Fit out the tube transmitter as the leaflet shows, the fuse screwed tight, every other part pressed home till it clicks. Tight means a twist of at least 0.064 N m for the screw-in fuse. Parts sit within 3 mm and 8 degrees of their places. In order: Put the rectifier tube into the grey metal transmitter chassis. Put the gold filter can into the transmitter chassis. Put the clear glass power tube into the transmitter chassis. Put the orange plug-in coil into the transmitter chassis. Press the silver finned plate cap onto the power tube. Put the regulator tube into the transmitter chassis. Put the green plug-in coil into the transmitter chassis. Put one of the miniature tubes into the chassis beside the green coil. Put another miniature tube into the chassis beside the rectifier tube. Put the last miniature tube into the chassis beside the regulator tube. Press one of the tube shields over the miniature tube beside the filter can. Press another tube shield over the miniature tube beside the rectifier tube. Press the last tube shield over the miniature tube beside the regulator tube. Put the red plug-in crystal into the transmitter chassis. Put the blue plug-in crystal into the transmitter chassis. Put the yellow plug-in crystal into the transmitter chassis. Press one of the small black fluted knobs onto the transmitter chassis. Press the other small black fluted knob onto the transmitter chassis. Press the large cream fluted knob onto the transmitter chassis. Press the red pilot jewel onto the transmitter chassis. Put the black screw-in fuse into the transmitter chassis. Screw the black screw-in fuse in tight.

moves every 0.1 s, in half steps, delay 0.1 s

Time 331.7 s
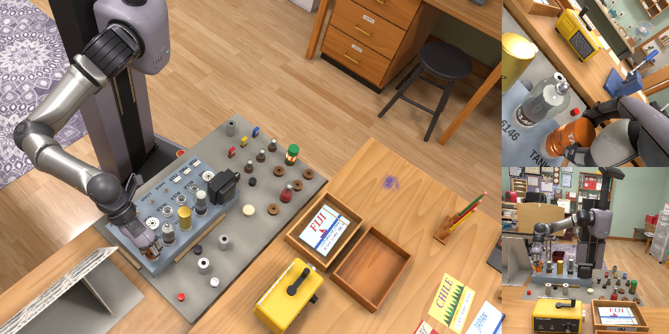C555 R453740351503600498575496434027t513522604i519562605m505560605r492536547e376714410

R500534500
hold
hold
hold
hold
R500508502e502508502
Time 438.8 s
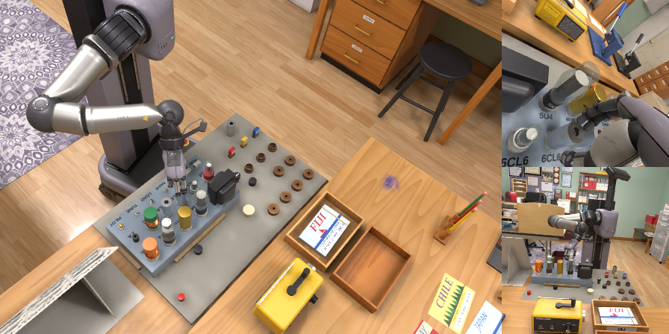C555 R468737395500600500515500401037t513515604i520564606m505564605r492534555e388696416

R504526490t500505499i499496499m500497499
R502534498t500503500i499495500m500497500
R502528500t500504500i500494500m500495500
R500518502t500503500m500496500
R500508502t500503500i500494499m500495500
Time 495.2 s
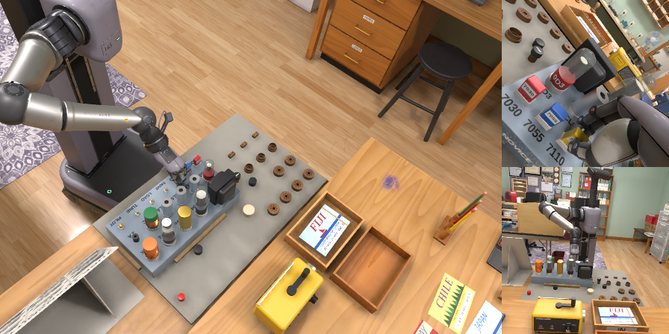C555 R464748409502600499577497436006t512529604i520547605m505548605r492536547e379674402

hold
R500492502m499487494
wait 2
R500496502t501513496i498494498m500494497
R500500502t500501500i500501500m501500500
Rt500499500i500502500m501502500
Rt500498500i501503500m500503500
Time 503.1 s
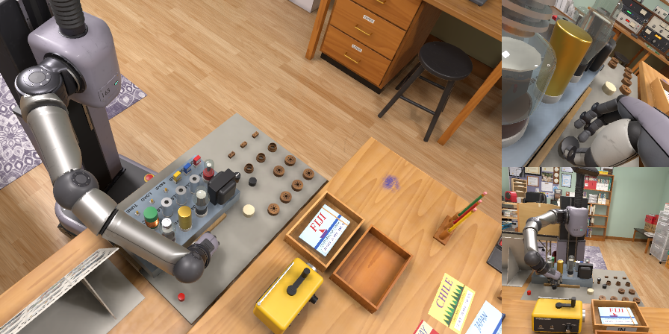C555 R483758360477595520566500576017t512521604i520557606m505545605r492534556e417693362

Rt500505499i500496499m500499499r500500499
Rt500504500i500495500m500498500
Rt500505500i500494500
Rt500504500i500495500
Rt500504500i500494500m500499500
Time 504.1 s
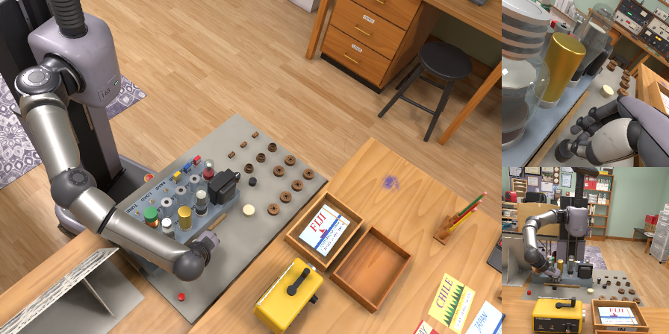C555 R483756360478596519564500577010t513526605i520550606m505549606r492534555e417692362

Ri499511499
R498500500496490494500
R500498502498496498500
hold
hold
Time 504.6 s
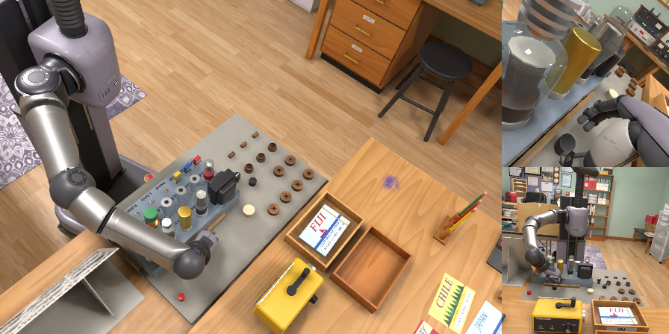C555 R483757359483598512554500584039t513514604i520565605m505565605r492534556e417692362

hold
R498514502t500501500i500498500m500499500
R498528504t500504500i500496500m500496500
R498536504t500505499i500499500m500498499r500500499
R498532502t500509499i500498500m500496499r500500498
R498524502t500501500i500499500m500499500r500500499
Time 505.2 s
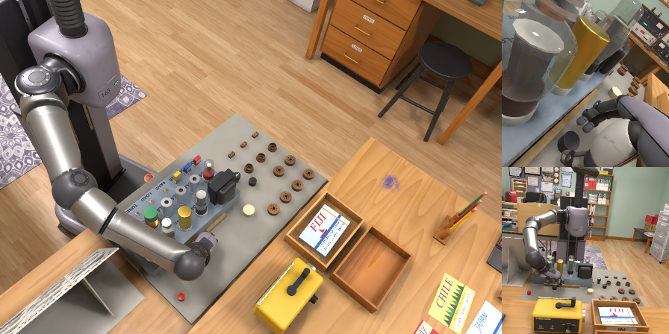C555 R483762359483598512554500584032t513518604i520563605m505562605r492534555e418695363

R500514502t500504500i500497500m500497500r500500499
R500508502t500497500i500499500m500500501r500500501
Rt500498500
Rm500501500
Rt500503501i500497501m500495500
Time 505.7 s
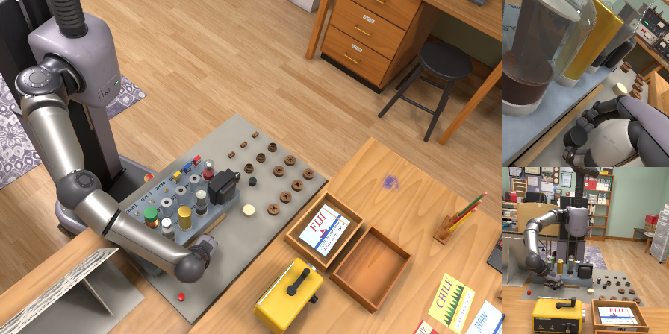C555 R483765359483598511554500584029t513519604i520561605m505561606r492534555e419696364

Ri500496501
Rt500504500i500495500m500495500
Rt500505500i500493500m500494500
Rt500505500i500493500m500494500
Rt500499500i500499500m500494500
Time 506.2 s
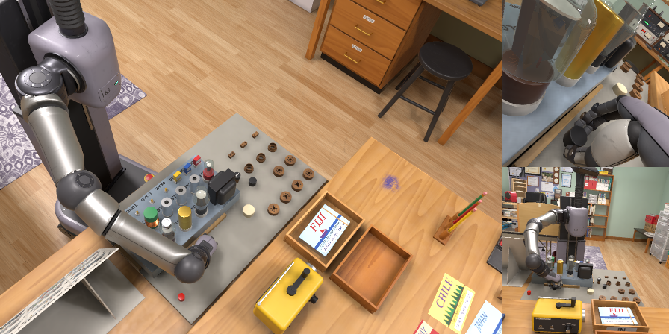C555 R483765359483598511554500584021t513522605i520556606m505555606r492534555e419696364

Rt500505499i500497499m500499499
Rt501510497i499496498m500498498r500500498
Rt501509498i500497499m500499499
Rt501509498i499495499m500497499r500500497
Rm500496499
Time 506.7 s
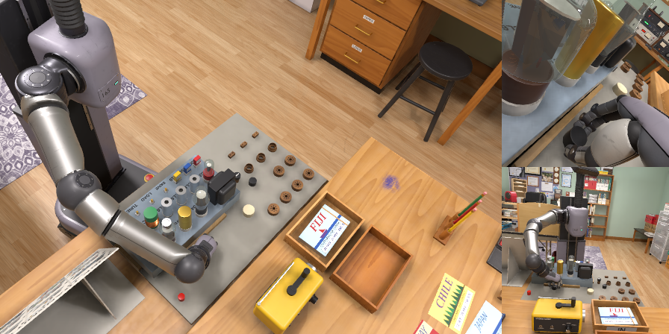C555 R483765359483598511554500584018t513523604i520555606m505553606r492534554e419696364

Rt501507498r500500498
hold
Rr500500498
hold
hold
R498496502t501510498i499494498m500496498r500501499
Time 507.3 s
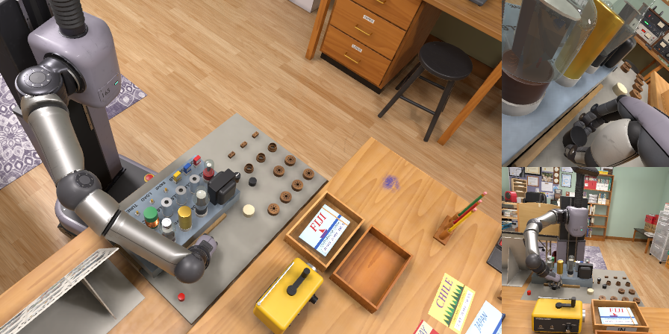C555 R483765359483598511554500584018t513523604i520554606m505552606r492534550e419696364

R498492502r500501499
R498484502r500501498
R500476502
R500468502
R500462502
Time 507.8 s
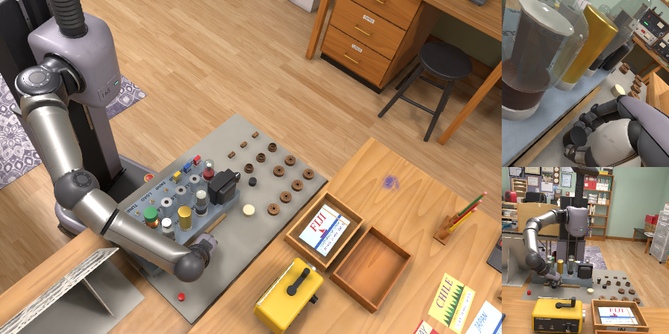C555 R483762359483598511554500584018t512523604i520554606m506552605r492535548e418695363

R500462502
R498468502
R498478502r500501499
hold
hold
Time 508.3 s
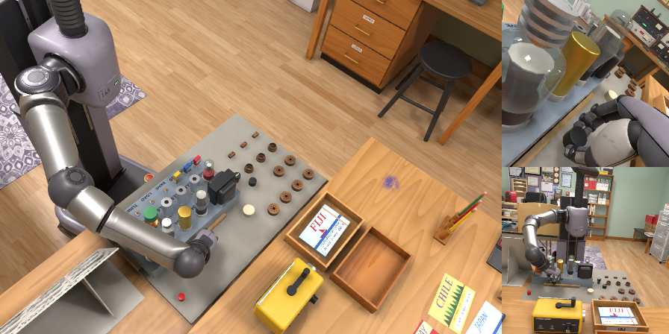C555 R483756359483598511554500584018t512523604i520554606m506552605r492536548e416691362

hold
R500474502
R500450502
R500424502
R498408502e482468491
R498396502e482464493
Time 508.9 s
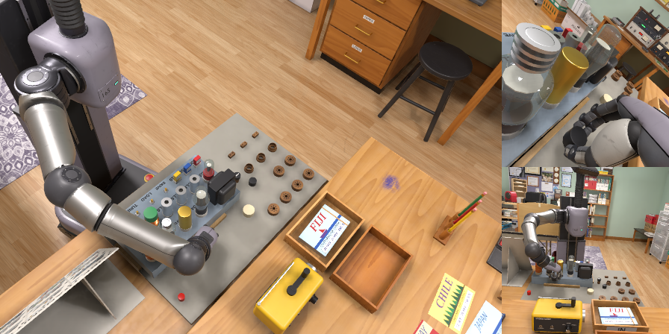C555 R483749359483598511554500584018t512523604i520554606m506552605r492536547e415687361

R498390502e484458497
R500390502
R500394504
R500406504
R498422504
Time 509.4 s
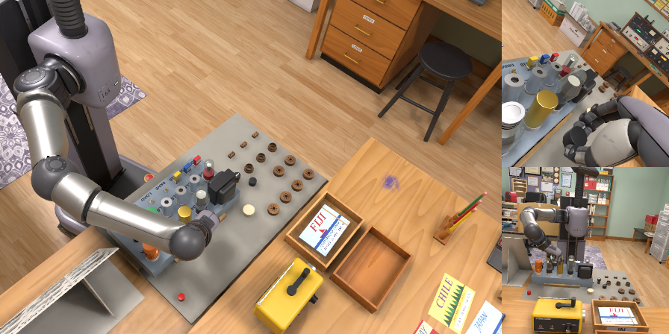C555 R483725359483598511554500584018t512523604i520554606m506552605r492536547e412677361

R498448502
hold
hold
R500496502
Rt502510498
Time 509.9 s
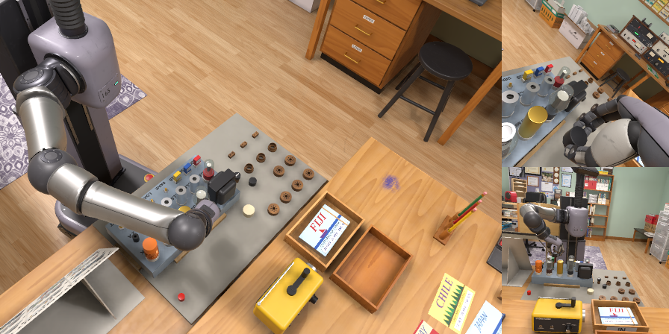C555 R483717359483598511554500584018t512523604i520554606m506552605r492536547e412675361

hold
B500503500
B499512500
B498525500
B496538500
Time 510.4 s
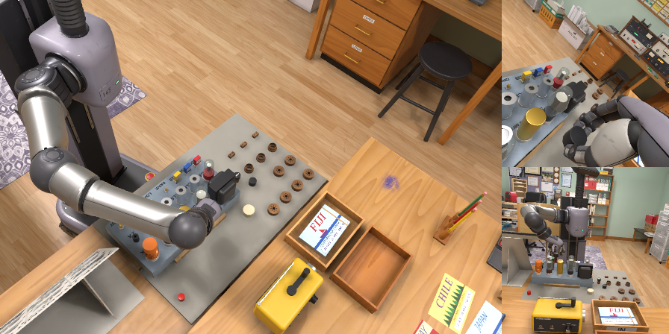C555 R484718361483598512554499584018t513523605i520554606m506552605r492536547e413674363

B495549500
B495557500
B495561501
B494562501
B494560500
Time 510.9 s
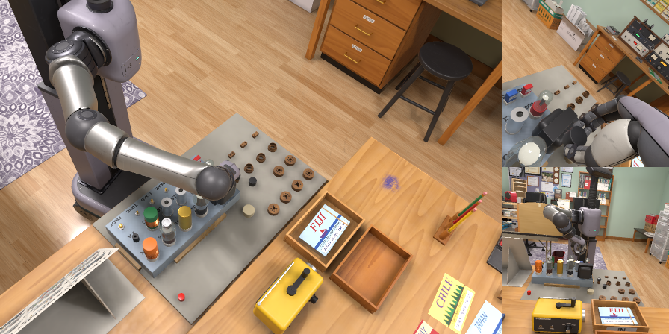C555 R496717393483598511554500584018t513523605i520554606m506552605r492536547e425674395

B495555500
B496548500
B497538500
B497526500
B498512500
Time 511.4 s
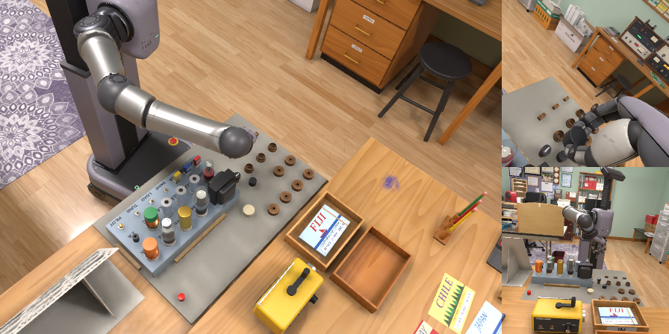C555 R504717414483598511554500584018t513523605i520554606m506552605r492536547e433675415

hold
hold
hold
hold
hold
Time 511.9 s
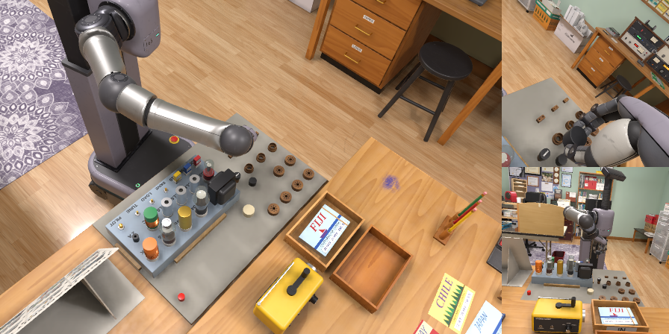C555 R504717415483598512554500584018t513523605i520554606m506552605r492536547e434675417

hold
hold
R482498497500514500500
R464498490500528500500
R441500483500550500500
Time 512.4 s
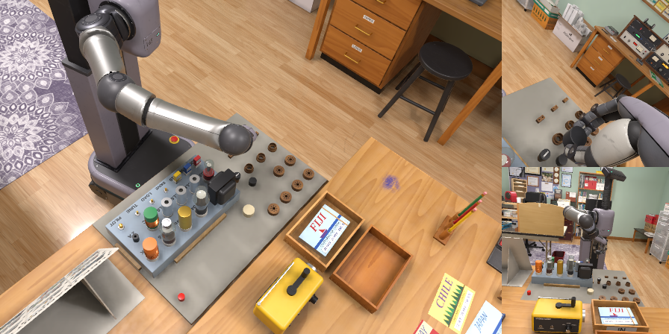C555 R502717415483598512560500580018t513523605i520554606m506552605r492536547e429674416

R427502477500566498500
R423504477500578498500t501511498
R423504479502584498500t501512497
R427506483502586498500t501513496i499493498m499495498
R431508485502586498500t501513496
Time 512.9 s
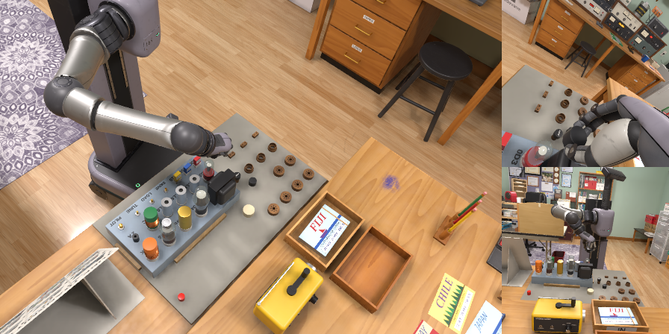C555 R489718410491598518590500543017t513523605i520554606m506553605r492536547e405676412

R435510485502584498500i499492498
R439512485500584498500
R441514485500586498500
R441518485500586500500
R441522485500586500500e428556539
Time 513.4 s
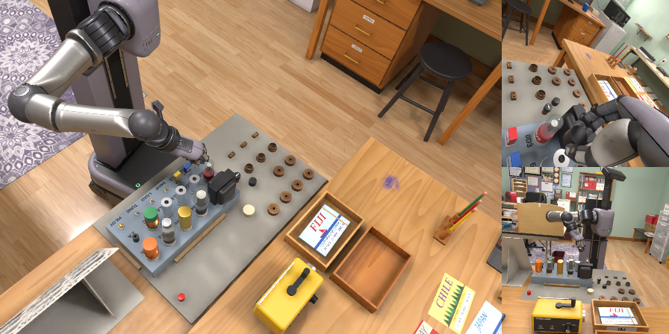C555 R475721406505598520598498483017t513524604i520554606m505552605r492536547e380689416

R443524485500586500500
R445530484498588500500
R447534484498588498500
R451542486498586498500
R455552488498586498500
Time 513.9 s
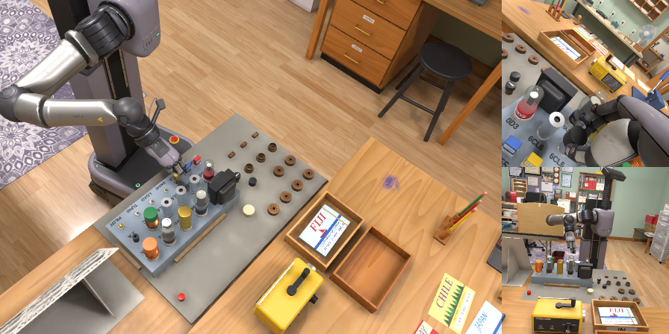C555 R464728403516598512569498428017t513524604i520554606m505552605r492536547e367699424

R462562492498586500500
R468570493498584500500
R480570497498572500500
R488564499498556500500
R496548500498534500500
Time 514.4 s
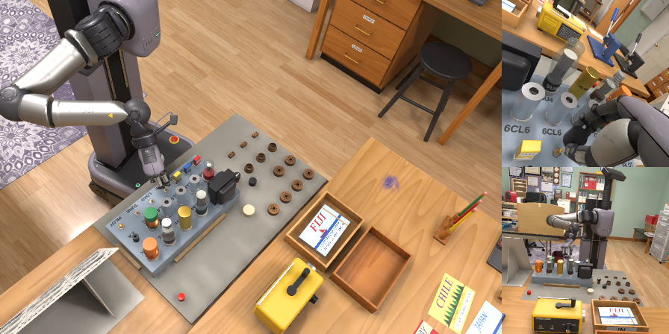C555 R456741400520598501518497402017t513524604i520554606m505552605r492536547e366699425

R498532500500518500500
R500516500
hold
hold
hold
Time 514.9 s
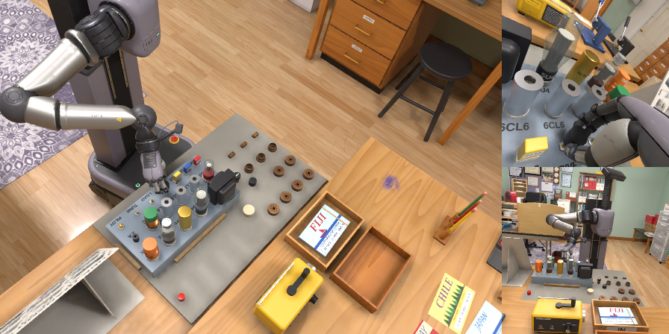C555 R456747400520598498507497400017t513524604i520554606m505552605r492536547e370697422

R502500504496500500500
R502502506492500500500
R502506506
R502510506
R502512504
R500514502
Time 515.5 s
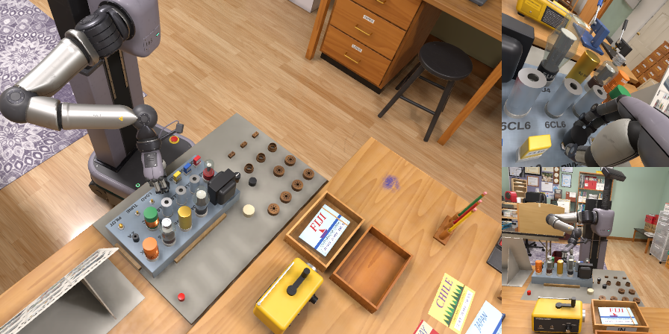C555 R456748401520598495507494400017t513524604i520554606m505552605r492536547e370696422

hold
hold
hold
hold
R502504502t502516495i498488496m500493497
R502508502t501513496i499491497m500494498
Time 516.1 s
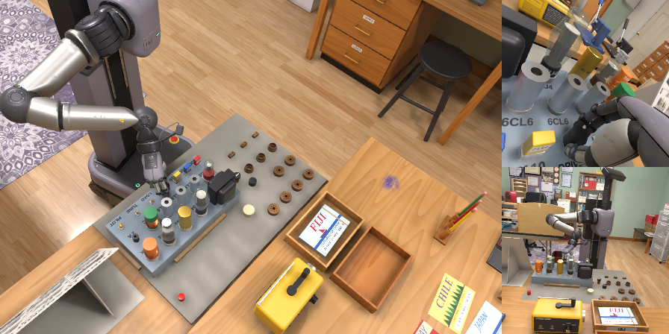C555 R456750401520598495507494400017t513524604i520554606m505552605r492536547e371696421

R502508502t500504499i500497499m500498499
Rt500499500i500501500m500501500
Rt501498500i500503500m500503500
R502498502500500504500t501497500i499504500m500503500
R506488500505502522500t500496500i500504500m500504500
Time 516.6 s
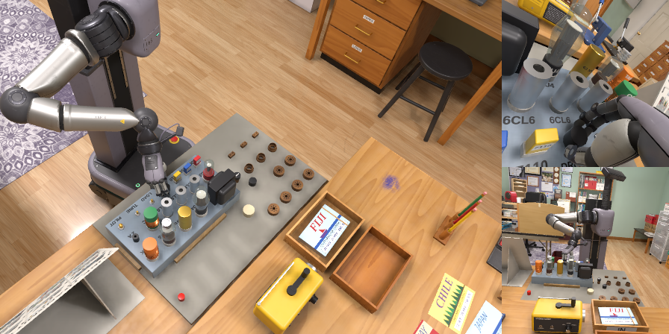C555 R456751401520598495507494400021t512522604i521556606m505554605r492536547e371696421

R510478500510502542500t500495500i500506500m500507500r500499504
R510470504510500538500i500504500
R506472510t500498500r500499504
R501480526m501501500r500499504
R498492538i500499499r500499504
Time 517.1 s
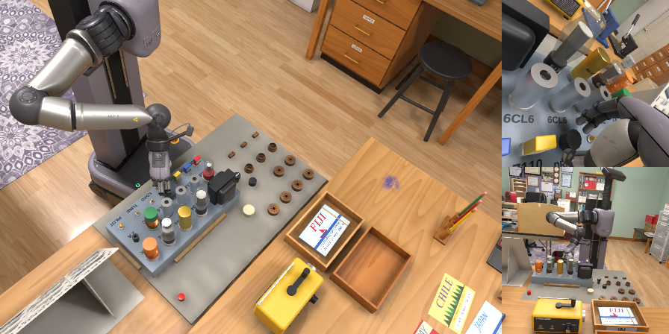C555 R457747401501600500507500400032t512517604i520562606m505562605r492535551e380691416

R498504534500500502500
R499514520
R500522508r500500501
R500524504
R500526504
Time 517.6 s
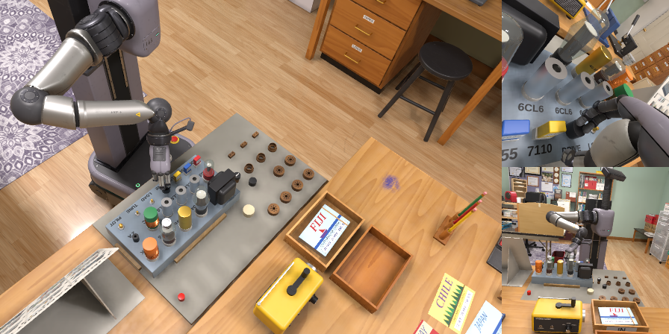C555 R457748406500600499507499400032t512517604i520561605m505561605r492534555e381690416

R500522502i500501501
R500506502m500500501
R500492500
R501490484i500501501m500500501
R503490468m500500501
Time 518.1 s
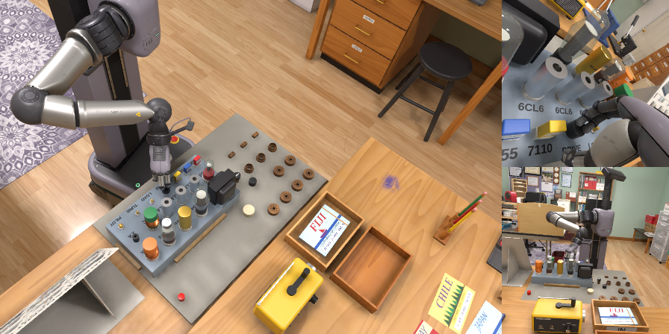C555 R456747406500600499507499400032t512517604i520561605m505562605r492534555e381690416

R503500468
R503512478t500501500i500498500m500499500
R502524490t501506499i500495499m500496499r500500499
R502526498t500503500m500495499r499500500
R500522500t500504500i500494500m500494500r500500501
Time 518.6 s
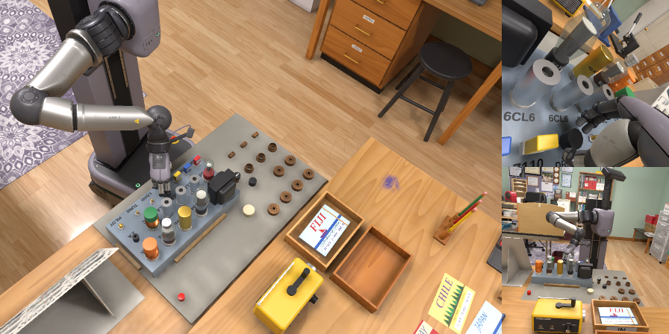C555 R457749401500600500507500400027t513520604i520559605m505560605r492534555e381690416

R500514502m500495500r500500501
Rt500503500i500496500m500495500
R502502502t500503500i500499500m500499500
R502502502t500504500
Rt500505499i499496499m500497499r500500499
Rt501510497i499493498m500493497r500500497
Rt502515495i499490497m499490496
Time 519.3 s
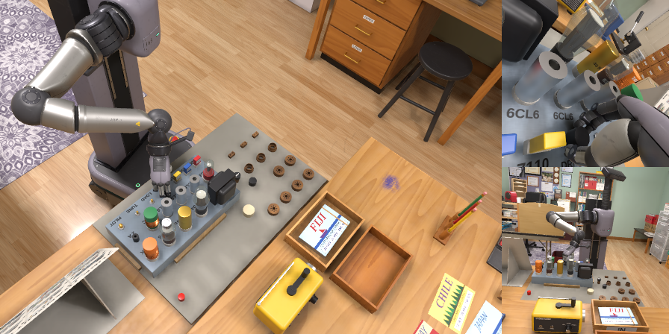C555 R457752401500600500507500400018t513524604i520555605m505554605r492534555e382690415

R500494502
R500488502t502516495r500500498
Rt501510497i498494498m500494498r500500498
Rt501512497i498493498r500500498
Rt501514496i498492498m500493498r500500498
Rt502516495i499491497m500492497r500500498
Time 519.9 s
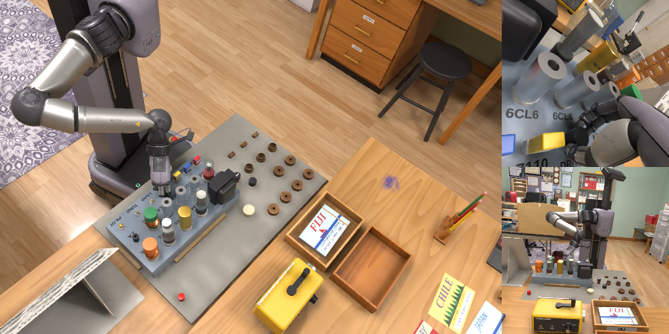C555 R457752401499600500507500400017t513524604i520554605m505553605r492534551e381690416

Rr500500498
Rr500501498
R502494502t501508498i499496499m500496498r500500499
R502498502t499500500i499500500m500501500r500500501
R500502502t500499500i500502500m500502500
Rt500498500i500503500m500503500
R500502502t501497500i500504500m500504500
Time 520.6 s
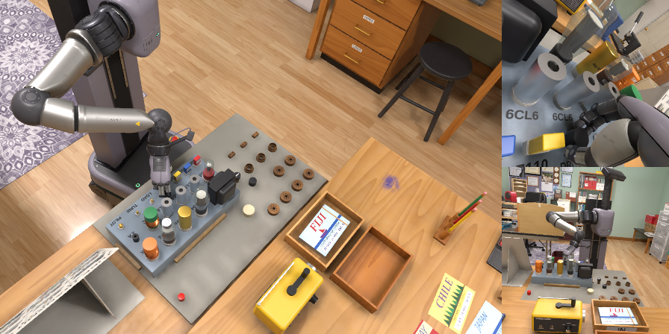C555 R457752401500600500507500400021t512522604i520556605m505555606r492534550e382690415

R500498502t500494500i500506500m500507500r500500502
R500482502t500493500i500507500m500508500r500500503
R500460502i500507500m500507500r500500504
R510430506
R527404511500502500500m501502500r500500502
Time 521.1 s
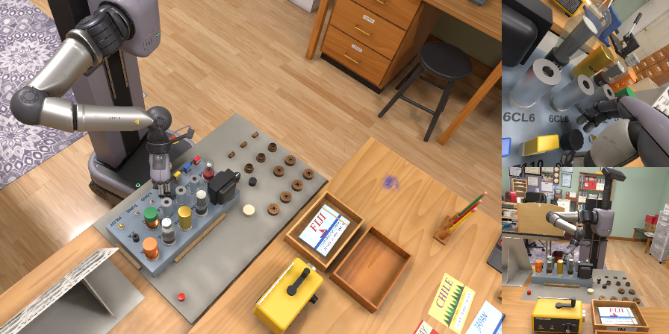C555 R457748401500600500507500400037t512515604i520564605m505564606r492534553e381690416

R553392518r500500502
R583400526500504500500
R612422533
R632446540500504500500
R642470544500504500500
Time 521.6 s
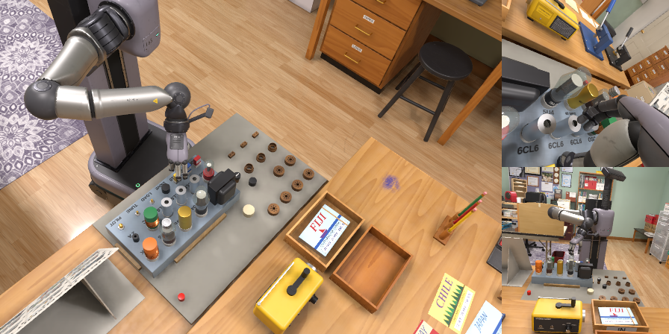C555 R472729405500600500505500400039t512514604i520565605m506566606r492534556e393680412

R646488548500504500500e663444521
R646508548500504500500e662468533
R644526548500504500500e656490543
R636550544500504498500e646512550
R624574541500504498500e630532552
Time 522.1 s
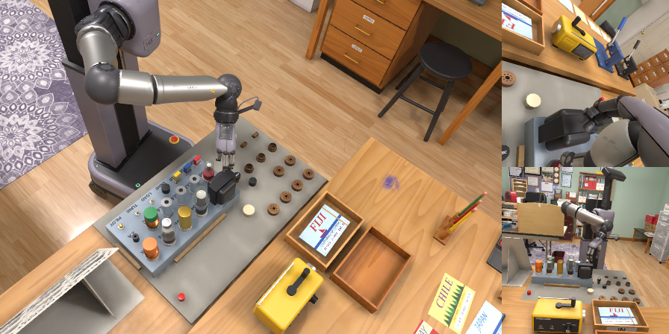C555 R502729414499600500501500400039t512514604i520565605m506566606r492534556e427668417

R600598532500504498500e610550549
R575618525e588562544
R547620516500502498500e562564533
R524604509e541560522
R510572504
